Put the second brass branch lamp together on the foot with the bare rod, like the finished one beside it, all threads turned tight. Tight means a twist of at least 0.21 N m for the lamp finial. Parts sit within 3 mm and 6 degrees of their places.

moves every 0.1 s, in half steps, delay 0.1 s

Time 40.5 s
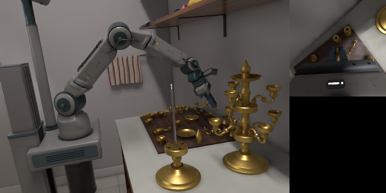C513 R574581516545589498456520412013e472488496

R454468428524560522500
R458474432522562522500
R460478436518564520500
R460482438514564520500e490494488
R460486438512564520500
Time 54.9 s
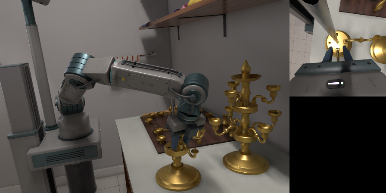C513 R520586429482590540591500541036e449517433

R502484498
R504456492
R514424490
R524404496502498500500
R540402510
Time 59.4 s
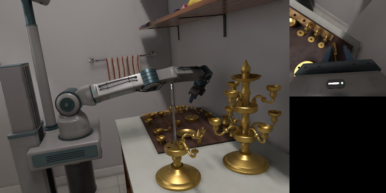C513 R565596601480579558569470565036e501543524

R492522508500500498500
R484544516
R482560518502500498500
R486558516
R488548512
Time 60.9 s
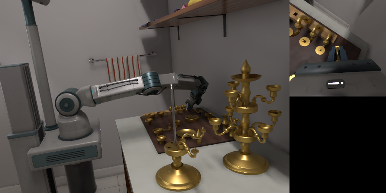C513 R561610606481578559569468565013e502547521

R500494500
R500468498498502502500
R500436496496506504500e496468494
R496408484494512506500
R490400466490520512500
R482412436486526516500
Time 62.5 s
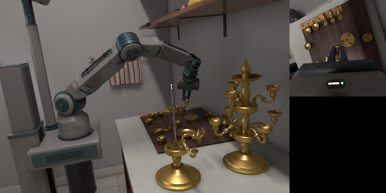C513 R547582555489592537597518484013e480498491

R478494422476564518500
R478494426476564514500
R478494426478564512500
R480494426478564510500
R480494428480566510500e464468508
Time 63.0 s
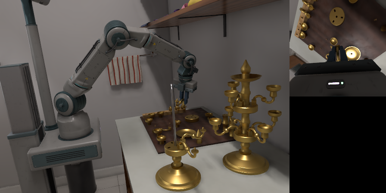C513 R542581537493597525574522436013e471488493

R480494428480566508500
R480496426480566506500
R480494426482566504500
R480494426482566502500
R480494422482568498500
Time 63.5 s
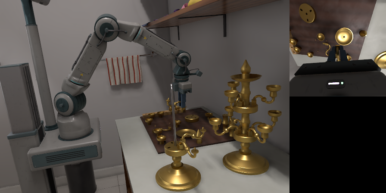C513 R537580518498599510524511403013e462480495

R478492420482568496500
R476492418484568496500
R474492412486566494500
R474492404486566492500
R470490398486566490500
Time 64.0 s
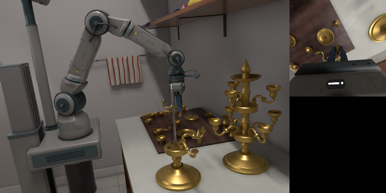C513 R531579498503600496465497406013e454475499

R469490392486564488500
R465490386488560488500
R465490382490552488500
R465492382492546488500
R463496384492538490500
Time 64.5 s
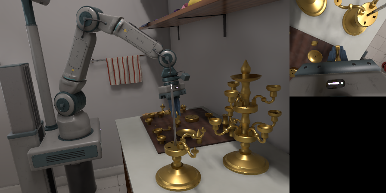C513 R523576470507598483421495438013e447471498

R465500388494532490500
R470506402496524492500
R476510422496518494500e500504472
R486508456
hold
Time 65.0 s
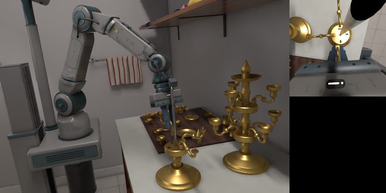C513 R515577444509597476408499461013e445471492

R500500500500500500500
hold
hold
R500506498502500498500
R498512496502498496500
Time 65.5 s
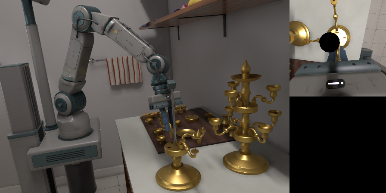C513 R515578442509596475407499463013e445472491

R498516494502498496500
R500516498
R500520500
R500522500500498500500
R498524500500496500500
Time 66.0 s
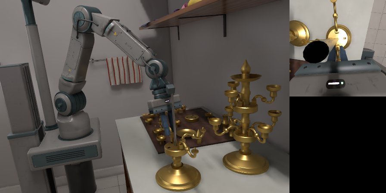C513 R515582441512596476408502462013e446472490

R500524500500494500500
R498518500
hold
hold
R500500500
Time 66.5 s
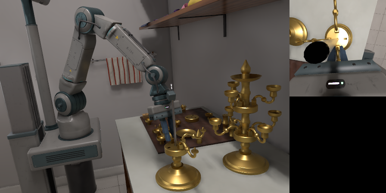C513 R514586441512596477409502459013e448474488

R500500500500500500516
hold
hold
hold
R500496502
R496470508502496500500
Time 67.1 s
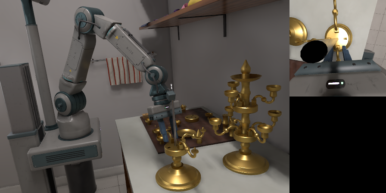C513 R514586441512596477409502459029e448474488

R492438518502492502500
R480416538504480506500
R468418562508466510500
R456440582512452512500
R450466596514444512500
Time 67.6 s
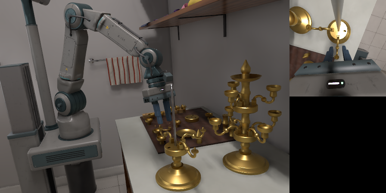C513 R508569452511598484420500440029e434467495

R450490598516436510500
R456502592518432510500
R462510582520432508500
R468514574520432504500
R476514572520432500500
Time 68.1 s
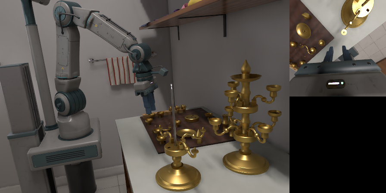C513 R498569473508600503460506408029e425464500

R482514568520432498500
R490516568520432496500
R496518564520432492500
R502518564520432488500
R508518562522434486500
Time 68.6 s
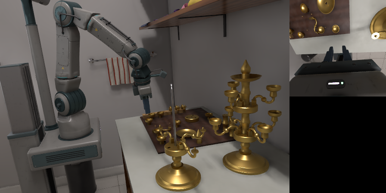C513 R495573492504597526525524406029e426464500

R516520562522434484500
R522520560522436482500
R528522560524436478500
R534524560524438476500e550524456
R542526558524440474500e556530450
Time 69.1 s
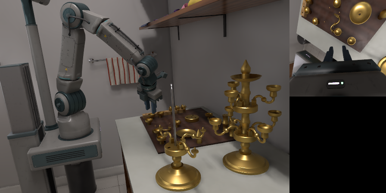C513 R501578507499589545574531441029e436468493

R548528560524440470500
R558534566526442468500
R566542572526446468500
R570550574524454470500
R566558570520462472500
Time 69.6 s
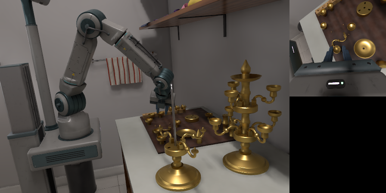C513 R516588524494578562598516490029e456481479

R550564552514474478500
R530564532510482486500
R512542514504492492500
R504516504
hold
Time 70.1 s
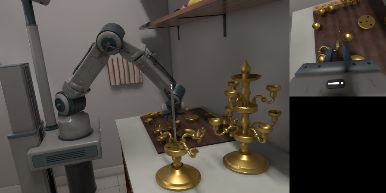C513 R523600532493573567600505505029e469493474

hold
R500500498500500500500
hold
R498512508500500500492
R496532524498498502500
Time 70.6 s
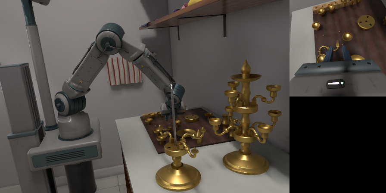C513 R523600532494574567600504505021e469493474

R494550534496498502500
R494558532
R496554524
R498542518
R500526512
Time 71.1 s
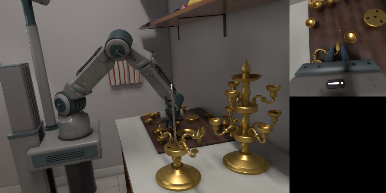C513 R522613540492575566600505506021e476501475

hold
R500504500
hold
hold
R500504500500500500479
hold
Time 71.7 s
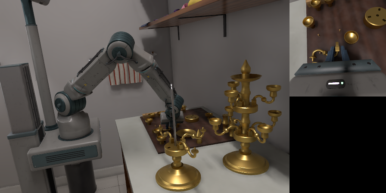C513 R522614540493574566600505506014e477502474

hold
hold
R498488500498500502500
R498460502498500504500
R494436520494504512500
R488430550488510526500
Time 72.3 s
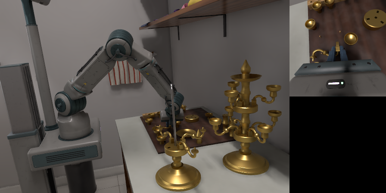C513 R522609540492575566600506505014e476500476

R484444574480518538500
R482462582474522546500
R482476574468524548500
R484486566466526548500
R484492558462528546500
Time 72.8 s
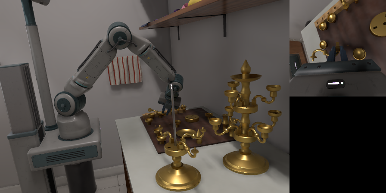C513 R517598559472582550588543480014e475490504

R484494552460528546500
R486494546458528542500
R486494544456528540500
R486494544454528536500
R486496546452528534500
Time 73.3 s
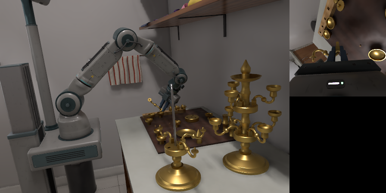C513 R514597570453583530563556446014e478494520

R486494548450526532500
R486494548448526530500
R486494554446526526500
R484494560444526522500
R482496572444522520500
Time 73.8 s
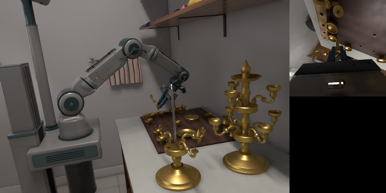C513 R510595584435576503532531410014e481508544

R482500586448520516500
R484512582456516512500
R488530560468512508500
R492532532482508504500
R498520512
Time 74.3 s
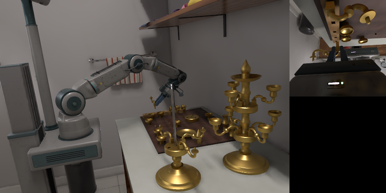C513 R507599601428568487519501402014e482526559

R500504502500500500500
hold
hold
R480502498
R460504494502502502500
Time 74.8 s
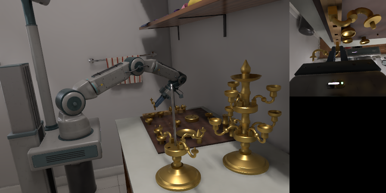C513 R507600601428568486518500402014e483529561

R450506494
R450506492
R450508494500500502500
R454508494
R472510496500500502500
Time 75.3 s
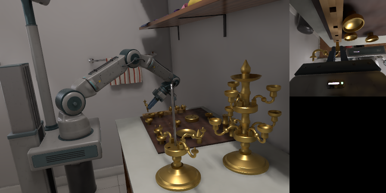C513 R493602600426567487517501402014e478517560

R490512498
R500514500
R502512500e500508508
R500510500
R500508500
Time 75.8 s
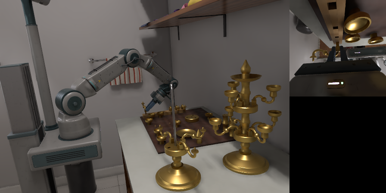C513 R492605599426566487517501402014e478518561

hold
R500502500
hold
hold
R500512500
R500522502
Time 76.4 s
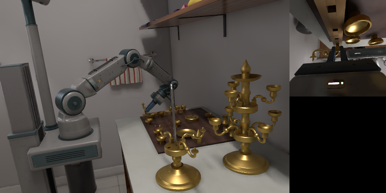C513 R492606599426566487517501402014e478518561

R500520502
hold
hold
R500502500502500500512
hold
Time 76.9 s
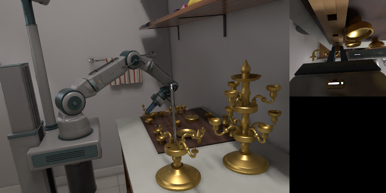C513 R492609599426566487518501402016e478521562

hold
hold
R510490502496502498500
R530470506492506494500
R540452506482514484500
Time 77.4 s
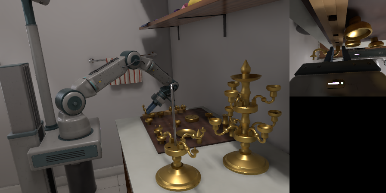C513 R494607600427567487516498401026e478521562

R530446504468524472500
R512448504458530464500
R500458504456536460500
R496468502458538458500
R492472500462540456500
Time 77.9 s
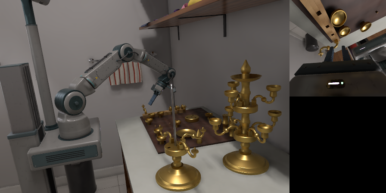C513 R498596601443580481488469406026e470511565

R490476500466542456500
R492478500468544454500
R492478500470544454500
R490478500474546454500
R488478500478546452500
